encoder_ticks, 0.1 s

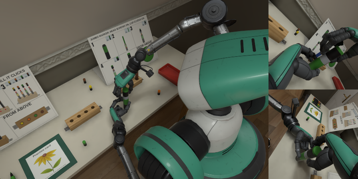R joints 134 21 -136 104 -29 25 134, 458 26 928, 0 -1 -100, 16 99 -1, 37, tips 15 21 124, 24 73 126, 6 73 125, -10 40 66, -21 39 59. L joints -10 12 -12 115 87 -23 11, 456 31 870, 26 -97 -1, -97 -26 0, 28, tips 15 -23 125, 24 -66 126, 7 -67 125, -10 -40 66, -21 -39 59. Torso joints 229. Base. Camera -38 385 1663, 50 -42 -75, -66 -75 -1
3573,2288,503,3228,1723,2335,3576,37,15,21,124,24,73,126,6,73,125,-10,40,66,-21,39,59,1929,2187,1914,3354,3041,1790,2171,28,15,-23,125,24,-66,126,7,-67,125,-10,-40,66,-21,-39,59,229,0,0,2048

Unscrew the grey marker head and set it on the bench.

3561,2285,499,3225,1720,2326,3572,37,15,21,124,24,73,126,6,73,125,-10,40,66,-21,39,59,1932,2197,1907,3345,3063,1800,2154,9,18,-56,113,22,-54,121,6,-51,119,-10,-40,63,-21,-39,57,229,0,0,2048
